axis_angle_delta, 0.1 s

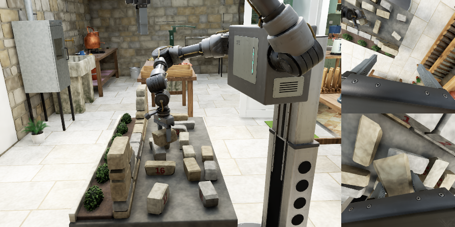R 429 -250 130, -2 -3 -100, 47 -88 2, 56. L 545 140 671, 0 0 -100, 0 100 0, 110. Base. Camera 629 1060 702, -17 -93 -32, -98 19 -3

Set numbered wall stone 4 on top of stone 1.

right position: 5.8 3.9 0.8; rotation: 0.02 0.02 1.00 23.5; gripper: 4.4
left position: -0.1 0.0 0.0
base: 0.0 0.0 0.0
